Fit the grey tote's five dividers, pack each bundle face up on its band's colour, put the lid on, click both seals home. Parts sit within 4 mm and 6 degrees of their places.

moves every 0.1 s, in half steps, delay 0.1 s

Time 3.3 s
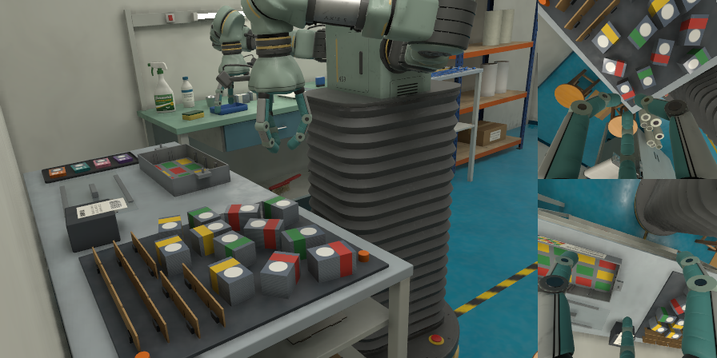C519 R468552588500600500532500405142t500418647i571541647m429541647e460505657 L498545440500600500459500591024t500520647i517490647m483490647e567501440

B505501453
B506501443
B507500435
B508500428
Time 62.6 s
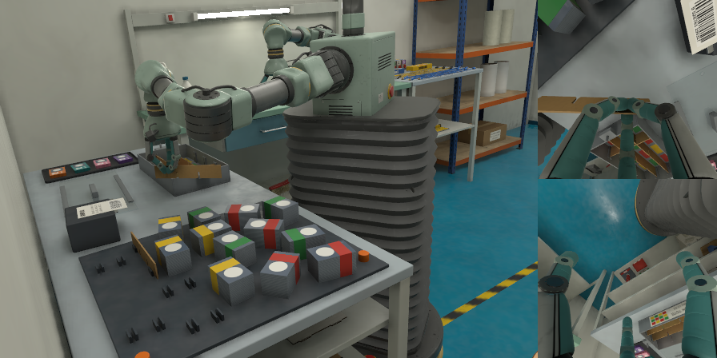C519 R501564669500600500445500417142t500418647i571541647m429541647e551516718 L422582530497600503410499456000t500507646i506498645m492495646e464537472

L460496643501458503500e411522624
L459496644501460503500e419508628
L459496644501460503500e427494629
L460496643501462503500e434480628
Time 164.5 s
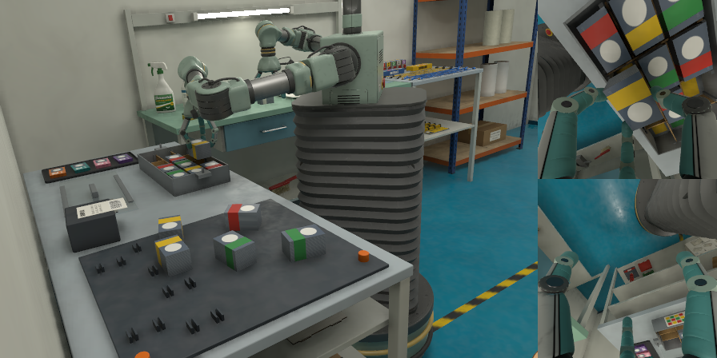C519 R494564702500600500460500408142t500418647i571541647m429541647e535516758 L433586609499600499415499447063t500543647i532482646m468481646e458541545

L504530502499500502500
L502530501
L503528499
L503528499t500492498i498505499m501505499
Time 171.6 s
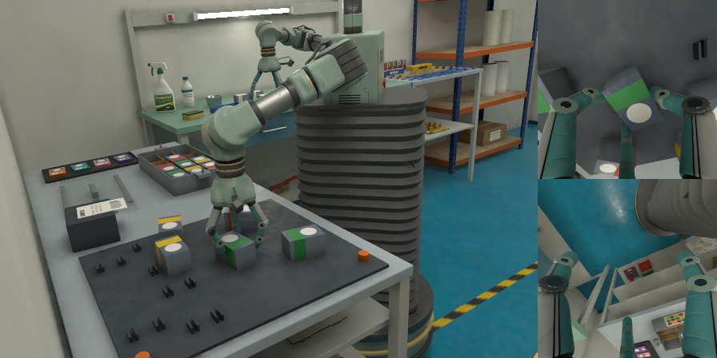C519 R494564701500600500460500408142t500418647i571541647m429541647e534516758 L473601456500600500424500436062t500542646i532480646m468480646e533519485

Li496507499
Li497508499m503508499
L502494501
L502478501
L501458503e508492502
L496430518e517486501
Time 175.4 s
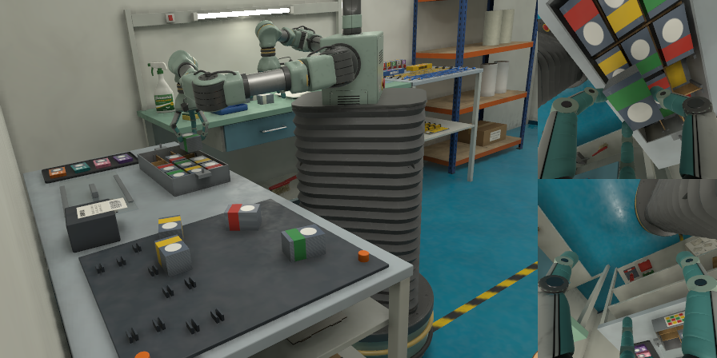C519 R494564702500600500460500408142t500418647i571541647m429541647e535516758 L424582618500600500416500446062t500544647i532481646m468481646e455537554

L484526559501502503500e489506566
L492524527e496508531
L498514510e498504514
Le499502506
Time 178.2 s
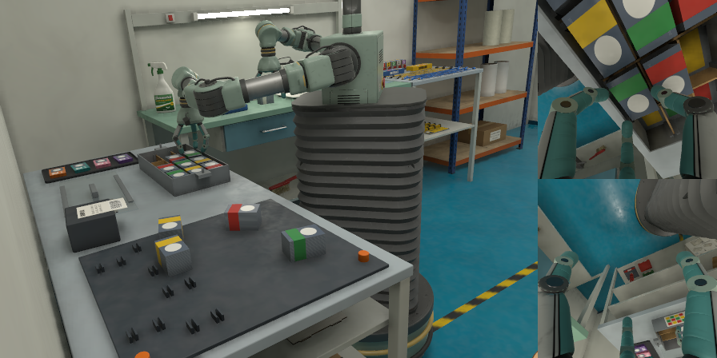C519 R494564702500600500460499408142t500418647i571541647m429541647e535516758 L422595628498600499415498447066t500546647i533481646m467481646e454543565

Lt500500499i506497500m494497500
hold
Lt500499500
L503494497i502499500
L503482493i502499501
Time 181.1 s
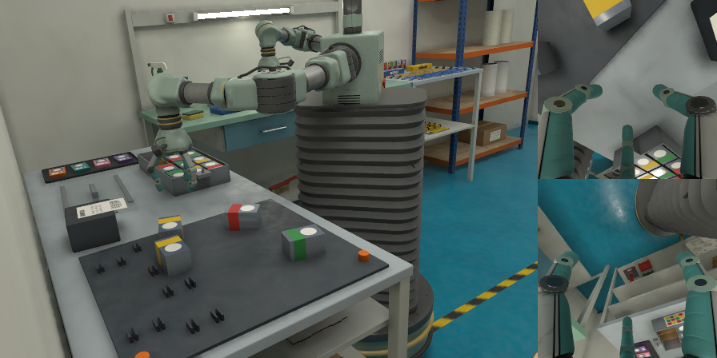C519 R494564701500600500460500408142t500418647i571541647m429541647e534516758 L431589516500600500404500470081t500549647i542476647m458476647e499531495

L519498354498510499500
L517502364
L516506380499506502500
L512518408499504502500
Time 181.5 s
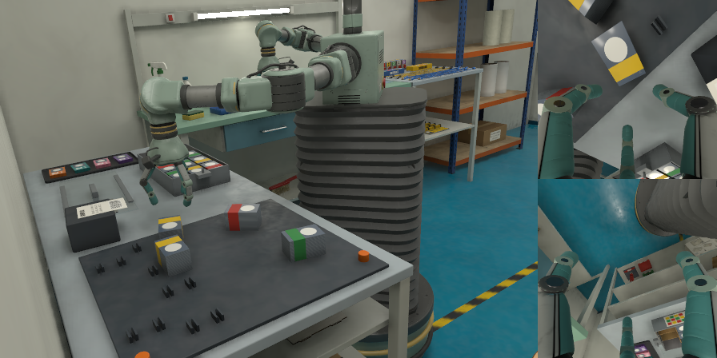C519 R494564701500600500460500408142t500418647i571541647m429541647e535516758 L433589494500600500403500475081t500549647i542476647m458476647e504530493

L510524441
L505522469
L503512488
hold
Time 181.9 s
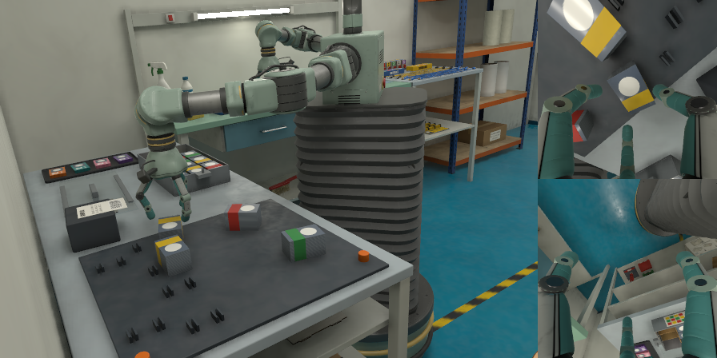C519 R494564701500600500460500408142t500418647i571541647m429541647e535516758 L434593482500600501403500477081t500549647i542476647m458476647e504531493

hold
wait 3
L503496503
hold
hold
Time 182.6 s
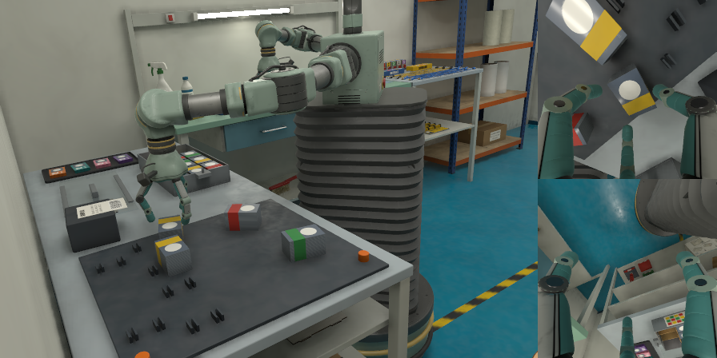C519 R494564701500600500460500408142t500418647i571541647m429541647e535516758 L434594481500600500403500477081t500549647i542476647m458476647e504531493

L503496503
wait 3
L502504501500502500500
L502512501
L504522502
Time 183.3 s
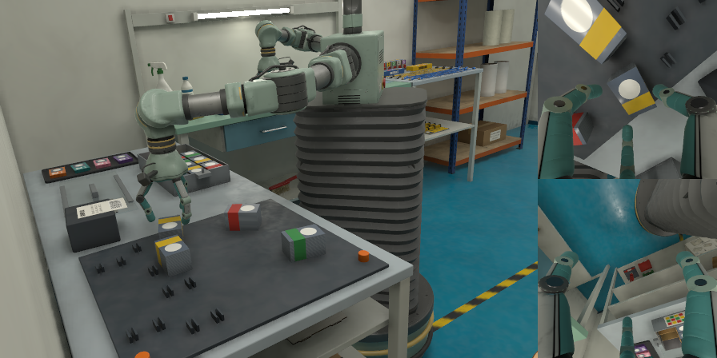C519 R494564701500600500460500408142t500418647i571541647m429541647e535516758 L434594482500600500403500477081t500549647i542476647m458476647e504531493

L504528502
L504530502
L504528502t500496500i496502500m504502500
L502520501t500488500i490506500m510506500
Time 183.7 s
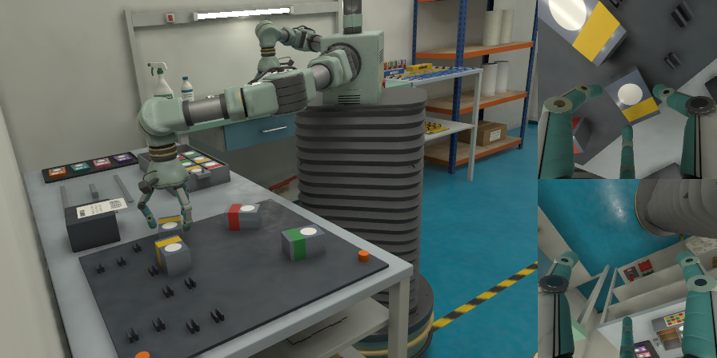C519 R494564701500600500460500408142t500418647i571541647m429541647e535516758 L434599482500600500402500478081t500549647i542476647m458476647e504532493

L502514501t500488500i490506500m511506500
Lt500499500i490506500m511506500
Lt500497499i498503499m501503499
Lt500493498i496505498m503505498
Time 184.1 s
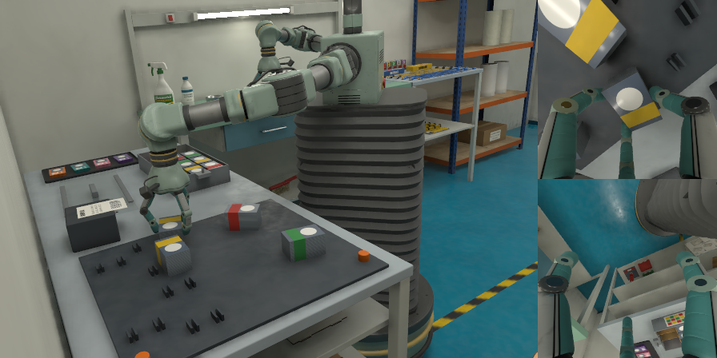C519 R494564701500600500460500408142t500418647i571541647m429541647e535516758 L434601482500600500403500478064t500544647i532480647m468480647e504532493

Lt500488497i495506497m505506497
Li495507498m505507498
Li496508498
Lt500491498m504508498
Li496509498
L504492502
L504478502i497508499m502508499
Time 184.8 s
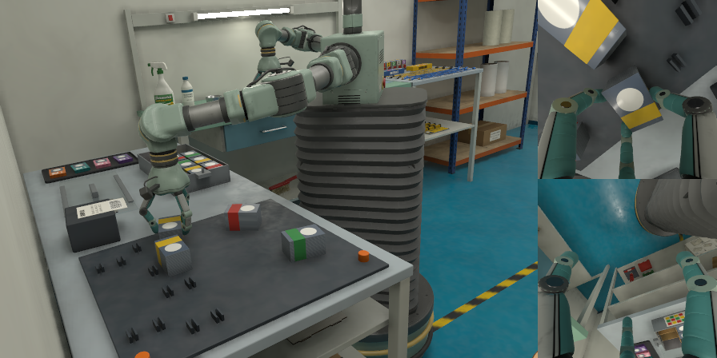C519 R494564701500600500460500408142t500418647i571541647m429541647e535516758 L434601482500600500402500478062t500543646i531480646m468480646e503532493

L502456505
L500430520
L496410542500498500500
L490408575500496500500
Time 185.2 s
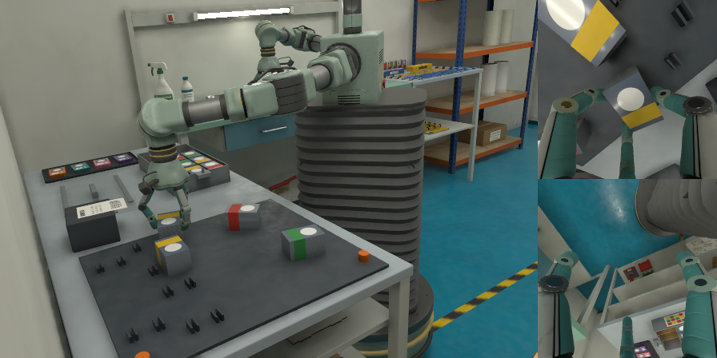C519 R494564701500600500460500408142t500418647i571541647m429541647e535516758 L434597482500600500402500478062t500543646i532481646m468481646e504531493

L484418605500494500500
L480436629500494500500i498508499m501507499
L478454642500492500500
L479470649500492500500
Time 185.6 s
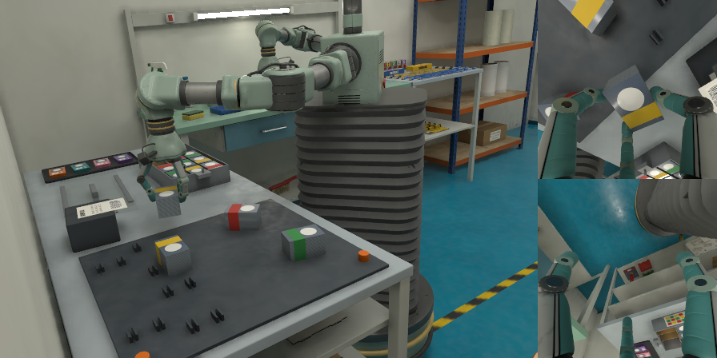C519 R494564701500600500460500408142t500418647i571541647m429541647e535516758 L432585495500600500403500476062t500543646i532481646m468481646e503530493

L478482651500492500500
L480490652500492500500
L478494653500492500500e432506541
L479496654500490500500
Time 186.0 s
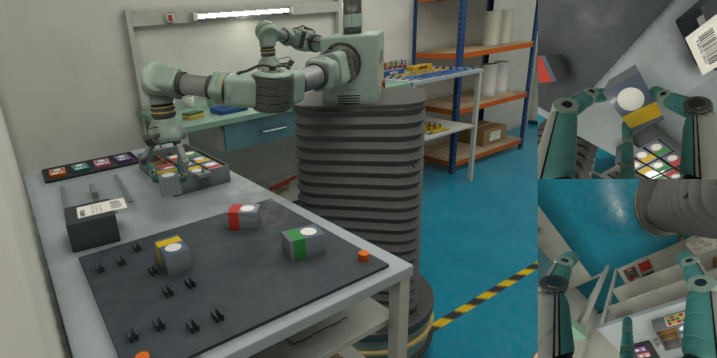C519 R494564701500600500460500408142t500418647i571541647m429541647e535516758 L429582518500600500404500471062t500544646i532481646m468481646e496531497

L478496653500490500500
L478494653502490501500
L478496651502490501500
L478496651502490501500
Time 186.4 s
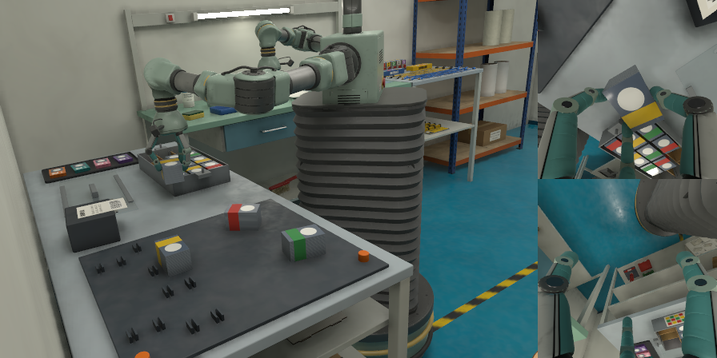C519 R494564701500600500460500408142t500418647i571541647m429541647e535516758 L425582541500600499406500466062t500544646i532481646m468481646e485532505

L479496654500490500500
L478496653500490500500
L478494653500490500500
L478494653502490501500
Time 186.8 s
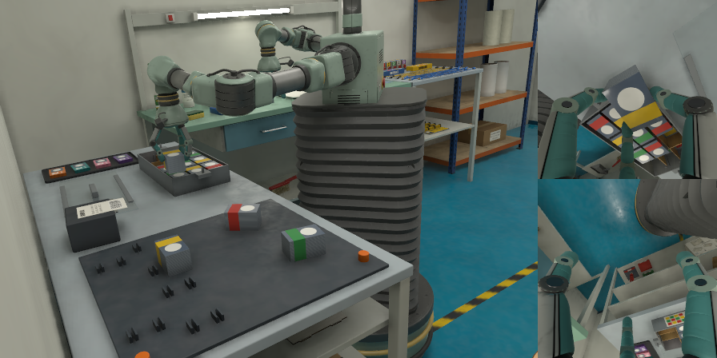C519 R494564701500600500460500408142t500418647i571541647m429541647e534516758 L422582564500600500408500461062t500544646i532481646m468481646e473534517

L478494653501490503500
L478494653501490503500
L478496651499492502500
L478496651500492500500
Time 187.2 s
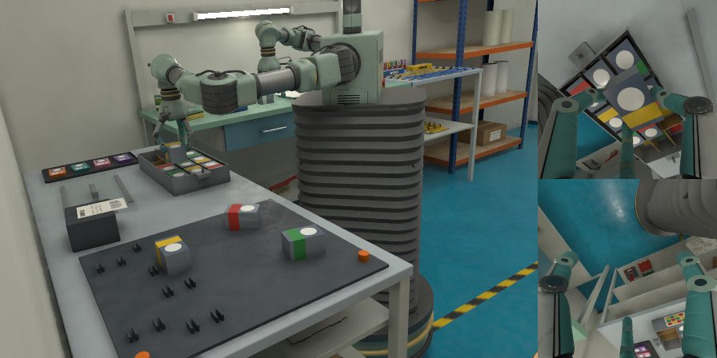C519 R494564701500600500460500408142t500418647i571541647m429541647e534516758 L418582588500600500410500456062t500544646i532481646m468481646e463535534

L478496651500492500500
L478496651502492501500
L478496651501492503500
L478496651501492503500
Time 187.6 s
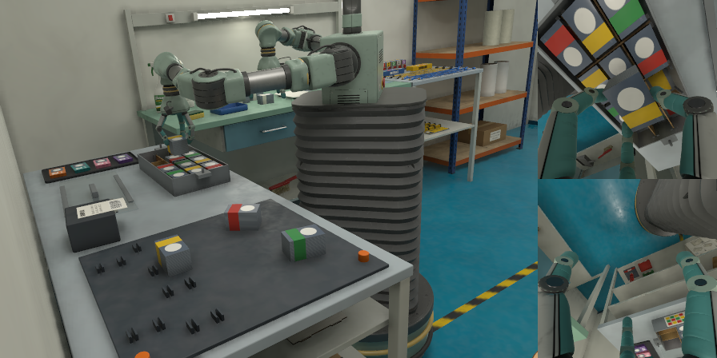C519 R494564702500600500460500408142t500418647i571541647m429541647e535516758 L415582611500600500412500453062t500544646i532481646m468481646e455535554

L479496649499492502500
L481500641
L484506625499494502500
L488518593
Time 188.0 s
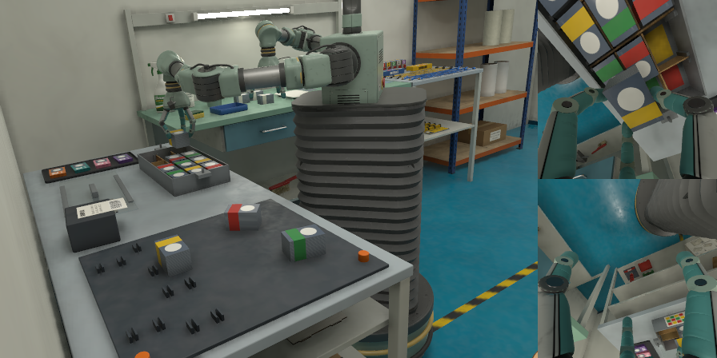C519 R494564702500600500460500408142t500418647i571541647m429541647e535516758 L412582634500600500414500449062t500544646i532481646m468481646e452533577

L493526558
L497524530502498501500
L500514509
hold
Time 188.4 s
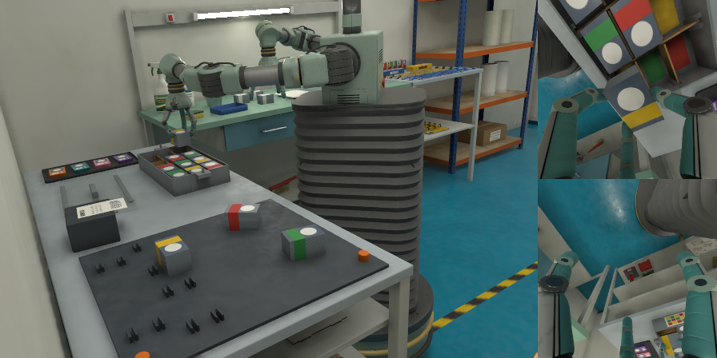C519 R494564702500600499460499408142t500418647i571541647m429541647e535516758 L410585647500600499415499447062t500544646i532481646m468481646e454534591

hold
hold
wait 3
L503496493
hold
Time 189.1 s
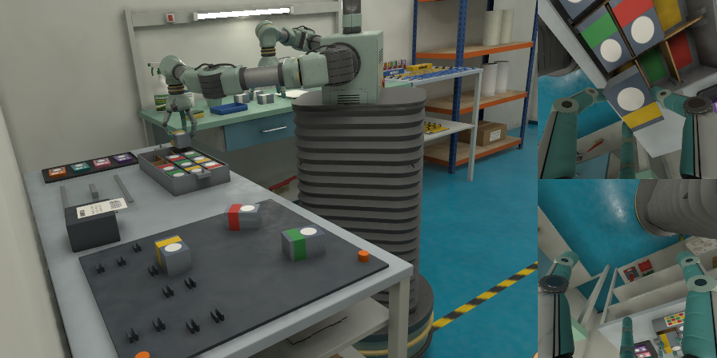C519 R494564702500600499460499408142t500418647i571541647m429541647e535516758 L410586647500600500415500447062t500544646i532481646m468481646e454535592

hold
hold
hold
L504502500497500501500
L506508501
